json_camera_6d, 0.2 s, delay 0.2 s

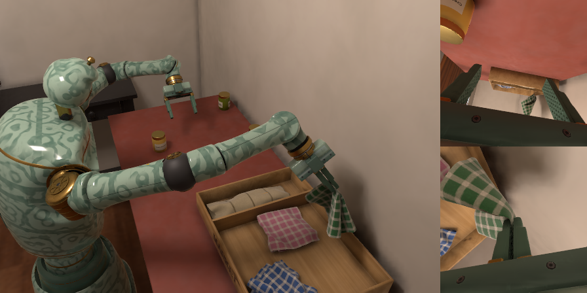R 301 105 970, 65 73 20, 76 -64 -12, 3. L -149 -136 1470, 28 95 -16, 93 -23 28, 90. Base. Camera 906, -1 -80 -60
{"right": {"position": [0.301, 0.105, 0.970], "rotation": [-0.036, -0.232, 0.972, 0.759, -0.639, -0.124], "gripper": 0.003}, "left": {"position": [-0.149, -0.136, 1.470], "rotation": [-0.228, 0.224, 0.948, 0.933, -0.229, 0.279], "gripper": 0.090}, "base": [0.000, 0.000, 0.000]}

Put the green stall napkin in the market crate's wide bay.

{"right": {"position": [0.325, 0.122, 0.979], "rotation": [-0.059, -0.231, 0.971, 0.754, -0.648, -0.108], "gripper": 0.004}, "left": {"position": [-0.149, -0.136, 1.470], "rotation": [-0.227, 0.224, 0.948, 0.933, -0.229, 0.278], "gripper": 0.090}, "base": [0.000, 0.000, 0.000]}
